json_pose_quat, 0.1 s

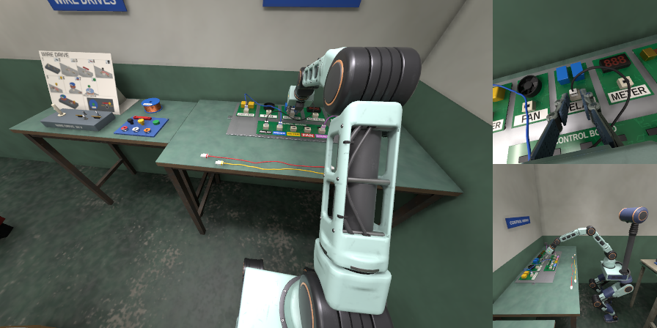R 789 34 870, 64 1 -77, 3 -100 1, 28. Base. Camera -1 147 1287, 68 11 -73, 16 -99 0
{"arm": {"position": [0.789, 0.034, 0.870], "rotation": [0.002, -0.940, -0.013, -0.342], "gripper": 0.028}, "base": [0.000, 0.000, 0.000]}

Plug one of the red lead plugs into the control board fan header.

{"arm": {"position": [0.788, 0.034, 0.879]}}
